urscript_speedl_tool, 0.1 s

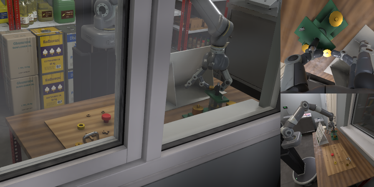R 356 689 1544, 0 100 0, -90 0 44, 21, tips 0 -24 157, 30 107 171, 0 21 160, -30 102 173. Base. Camera 1641, 2 43 90, 100 -6 0

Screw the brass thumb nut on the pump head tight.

speedl(in_tool([0.001, 0.000, 0.007, 0.00, 0.00, -1.51]), a=5)
rq_move(215)
set_thumb([0.000, -0.012, 0.002])
set_index([0.000, 0.000, 0.000])
set_middle([0.000, 0.013, 0.001])
set_ring([0.000, 0.000, 0.000])
set_base([0.000, 0.000, 0.00])
